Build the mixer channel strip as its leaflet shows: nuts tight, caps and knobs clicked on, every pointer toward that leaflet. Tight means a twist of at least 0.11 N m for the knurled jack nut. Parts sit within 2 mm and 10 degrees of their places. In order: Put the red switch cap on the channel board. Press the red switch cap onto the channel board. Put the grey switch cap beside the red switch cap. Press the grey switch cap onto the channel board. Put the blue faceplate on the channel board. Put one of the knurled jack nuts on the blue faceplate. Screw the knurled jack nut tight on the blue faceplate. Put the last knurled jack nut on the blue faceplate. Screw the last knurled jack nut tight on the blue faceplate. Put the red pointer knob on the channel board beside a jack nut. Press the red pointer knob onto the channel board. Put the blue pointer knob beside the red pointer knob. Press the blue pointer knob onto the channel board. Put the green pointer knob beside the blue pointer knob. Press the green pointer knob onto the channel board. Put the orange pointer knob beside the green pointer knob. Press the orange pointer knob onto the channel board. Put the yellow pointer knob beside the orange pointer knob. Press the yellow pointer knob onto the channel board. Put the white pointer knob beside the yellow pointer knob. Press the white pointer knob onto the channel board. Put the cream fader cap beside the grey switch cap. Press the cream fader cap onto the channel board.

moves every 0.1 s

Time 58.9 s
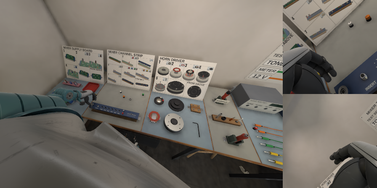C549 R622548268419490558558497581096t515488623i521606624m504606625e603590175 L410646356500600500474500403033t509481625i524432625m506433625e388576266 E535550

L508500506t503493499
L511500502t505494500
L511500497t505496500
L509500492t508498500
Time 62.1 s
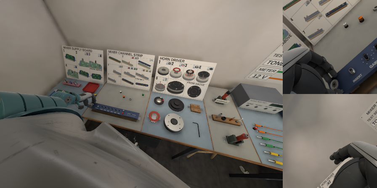C549 R622548268419490558558497581096t515488623i521606624m504606625e603590174 L411646349500600500473500404022t515472624i524434625m506435626e389576259 E535550

L499500500500504500500t500496500i500505500m500505500
L500500500500505500500t500496500i500505500m500505500e499499502
L500500500500510500500i500505500m500505500e500500503
L500500500500517500500t500501500i500506500m500506500e499500507
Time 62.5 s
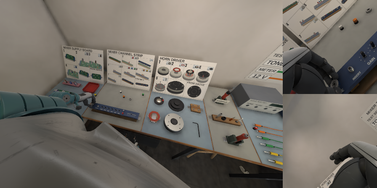C549 R622548268419490558558497581096t515488623i521606624m504606625e603590175 L411646349500600500462500408014t515469625i524440626m506440626e388575260 E535550

L499501500500527500500i500506500m500500499e497497514
L500501500499535500500t500492498i499504499m500504498
L500501499500541501500t501484495i498507496m500507496
L499501499500547500500t502478493i497510495m499510496
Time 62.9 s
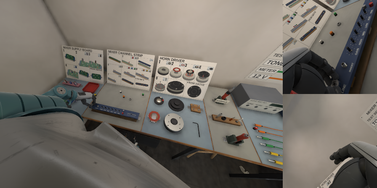C549 R622548268419490558558497581096t515488623i521606624m504606625e603590174 L411646349500600500421500439010t516467624i524441625m506442625e387573268 E535550

L500501500500551500500t501482494m499508496
L500500501500553500500m500509496
L500500501500553500500t500482494
L501500500500553500500i498511496
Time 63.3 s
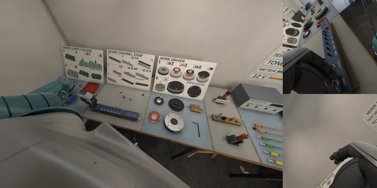C549 R622548268419490558558497581096t515488623i521606624m504606625e603590174 L411646349500600500401500511009t518467624i524441625m506443625e390573288 E535550

L500500500500553501500e516489549
L499500499500554501500
L498500499500546500500t493482493m500505497
L498500498499526500500t490483494i497514495
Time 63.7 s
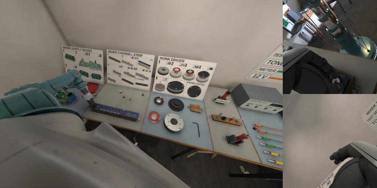C549 R622548268419490558558498581096t515488623i521606624m504606625e602590174 L411646350501600500430500571007t522464623i525438626m506446623e398570305 E535550

hold
L498503498500501501500t500488496i497514496m500505498
Lt500488495i498514495
hold
Lt500492497i499509497m500503498
L497503498t500498500i499501500m500500499
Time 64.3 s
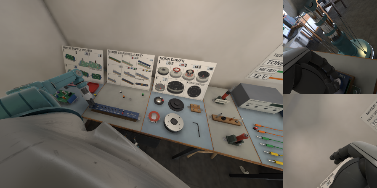C549 R622548268419490558558498581096t515488623i521606624m504606625e603590174 L411645350501600500432500573001t517459622i525439626m506448623e398570307 E535550

Lt500501500i499498500m500499500
Lt500502500i499498500m500498500
Lt500504500i499499500m500497500
Li499498500m500496500
Lt499511502i500496499m500489501
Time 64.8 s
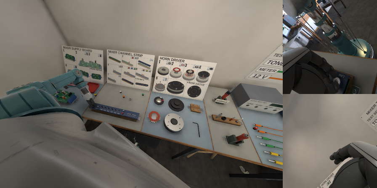C549 R622548268419490558558498581096t515488623i521606624m504606625e603590174 L411645350501600500432500574004t517460621i524434627m506445622e399570307 E535550

Lt498515503m501486502
Lt498517503i500499499m501485503
Lt499506501m501488503
L501499499t500500501i500502500m500499501
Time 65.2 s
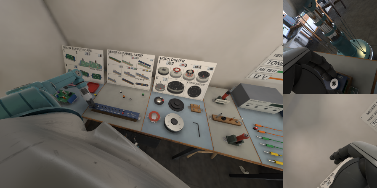C549 R622548268419490558558497581096t515488623i521606624m504606625e603590175 L411646349500600500432500573028t515475624i524433625m507430625e399570307 E535550

L501493500t500497500m500503500
L501489500m500504500
L500492500
hold
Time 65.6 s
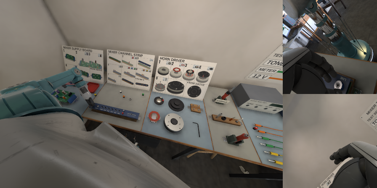C549 R622548268419490558558497581096t515488623i521606624m504606625e603590175 L411643349500600500432500573023t515473624i524434625m507434625e397568306 E535550

hold
hold
hold
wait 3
L506491501504493501500t500505500i500495500m500495500
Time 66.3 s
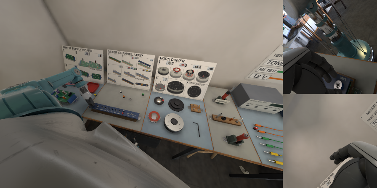C549 R622548268419490558558497581096t515488623i521606624m504606625e603590174 L411643349500600501431500573023t515473624i524434625m507434625e397568306 E535550

L515483503508485503500
L526482504512476502500
L533487506516468500500i500498500
L534492508518465497500
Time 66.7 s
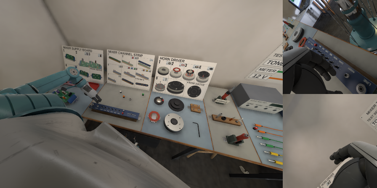C549 R622548268419490558558497581096t515488623i521606624m504606625e603590174 L422636352494598519409486540033t515477624i524429625m507429625e389565293 E535550

L535495509518464494500
L536498509517464490500
L536500509515464486500
L537503509511465483500
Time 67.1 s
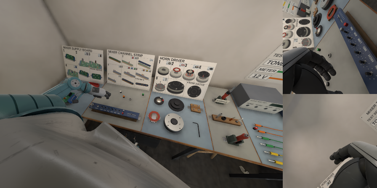C549 R622548268419490558558497581096t515488623i521606624m504606625e603590175 L437635356493593537401498487033t515477624i524429625m507429625e389576276 E535550

L538505510508465481500
L539505511504465480500e537548475
L539506512500465480500e553555478
L539508512495465481500e568556485
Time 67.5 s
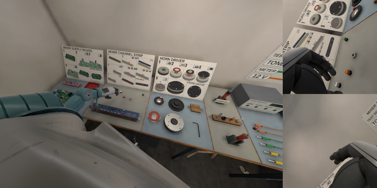C549 R622548268419490558558497581096t515488623i521606624m504606625e603590175 L453637361500593538423524440033t515477624i524429625m507429625e404595265 E535550

L538509512491465483500e579550492
L538511513488465486500e576538503
L537512513485465489500e562524515
L535516513483464493500e550514526
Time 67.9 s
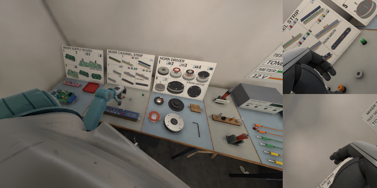C549 R622548268419490558558498581096t515488623i521606624m504606625e603590174 L469642365503598519468519407033t515477624i524429625m507429625e433611265 E535550

L533519513483465496500e542507533
L528521511486471499500e531502532
L520521508490478501500e520499527
L510517504494487501500e508498517
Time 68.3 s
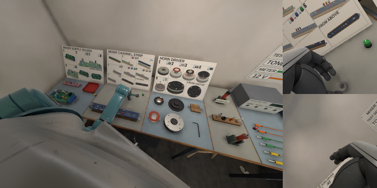C549 R622548268419490558558498581096t515488623i521606624m504606625e603590174 L479650368500600502504502400033t515477624i524429625m507429625e447613278 E535550

L503511502e499498508
L500506500e497499503
L500502500500500500500e498500501
L500500500
